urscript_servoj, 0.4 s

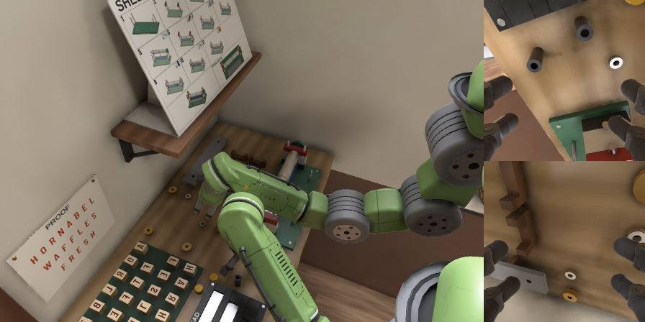R joints -17 -2 49 64 119 115 55, 591 -142 890, 36 -29 -89, -8 94 -34, 89, tips 18 -55 147, 18 50 147, -18 51 147, -18 -50 147. L joints -26 -37 82 70 140 142 -37, 371 -15 921, -4 -26 -97, 97 -24 2, 92, tips 18 56 147, 18 -52 147, -18 -50 147, -18 49 147. Torso joints 711. Base. Camera 211 371 1678, 34 -62 -71, -87 -49 2
servoj([-0.2960, -0.0389, 0.8505, 1.1217, 2.0797, 2.0152, 0.9622]) # right
rq_move(75) # right
set_thumb([0.018, -0.055, 0.147]) # right
set_index([0.018, 0.050, 0.147]) # right
set_middle([-0.018, 0.051, 0.147]) # right
set_ring([-0.018, -0.050, 0.147]) # right
servoj([-0.4577, -0.6421, 1.4234, 1.2256, 2.4446, 2.4760, -0.6476]) # left
rq_move(69) # left
set_thumb([0.018, 0.056, 0.147]) # left
set_index([0.018, -0.052, 0.147]) # left
set_middle([-0.018, -0.050, 0.147]) # left
set_ring([-0.018, 0.049, 0.147]) # left
set_torso([0.711])
set_base([0.000, 0.000, 0.0000])

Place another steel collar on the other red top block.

servoj([-0.2370, -0.0217, 0.8751, 1.0490, 2.2567, 1.8976, 0.3733]) # right
rq_move(137) # right
set_thumb([0.018, -0.042, 0.144]) # right
set_index([0.018, 0.030, 0.131]) # right
set_middle([-0.018, 0.031, 0.131]) # right
set_ring([-0.018, -0.030, 0.131]) # right
servoj([-0.5059, -0.4735, 1.3544, 1.0608, 2.4255, 2.4066, -0.7201]) # left
rq_move(126) # left
set_thumb([0.018, 0.043, 0.145]) # left
set_index([0.018, -0.033, 0.133]) # left
set_middle([-0.018, -0.031, 0.131]) # left
set_ring([-0.018, 0.029, 0.131]) # left
set_base([0.000, 0.000, 0.0002])
